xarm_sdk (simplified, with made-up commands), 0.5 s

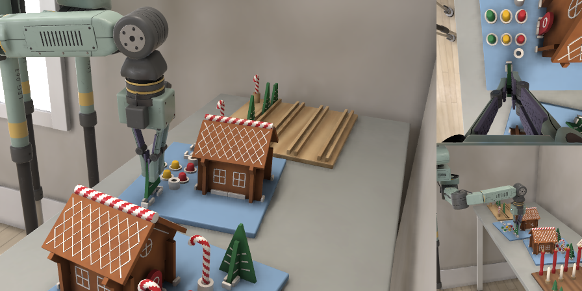R 600 -329 78, 0 9 -100, 100 10 0, 7. Base. Camera 1005 -1017 474, -34 85 -40, 92 39 3
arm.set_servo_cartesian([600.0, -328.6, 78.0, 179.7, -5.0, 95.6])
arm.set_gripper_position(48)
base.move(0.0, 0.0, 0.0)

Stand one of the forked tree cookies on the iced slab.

arm.set_servo_cartesian([600.1, -328.3, 70.5, 179.8, -5.7, 95.5])
arm.set_gripper_position(54)
base.move(0.0, -0.1, 0.0)
